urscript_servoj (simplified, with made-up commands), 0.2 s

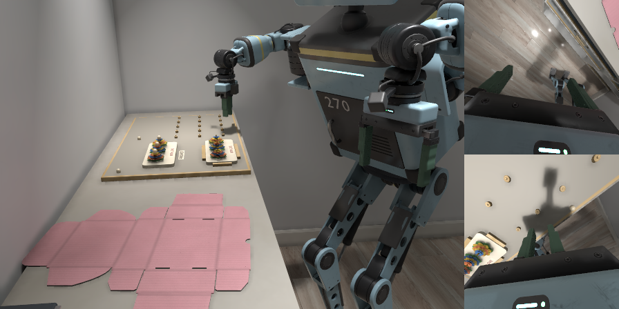R joints 106 131 -89 129 -89 78 -123, 178 -560 90, 0 1 -100, -85 -53 0, 25. L joints 1 121 29 109 115 -79 31, 450 394 214, 0 0 -100, 0 -100 0, 110. Torso joints 387. Base. Camera 1064 824 491, -52 -79 -33, -83 55 -2
right: servoj([1.8431, 2.2799, -1.5524, 2.2572, -1.5471, 1.3648, -2.1497])
right: rq_move(196)
left: servoj([0.0111, 2.1101, 0.5034, 1.9019, 2.0085, -1.3815, 0.5497])
left: rq_move(0)
set_torso([0.387])
set_base([0.000, 0.000, 0.0000])

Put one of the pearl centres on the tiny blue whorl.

right: servoj([1.8521, 2.3662, -1.6056, 2.1734, -1.5421, 1.3361, -2.2987])
left: servoj([0.0096, 2.1117, 0.5037, 1.9015, 2.0085, -1.3809, 0.5502])
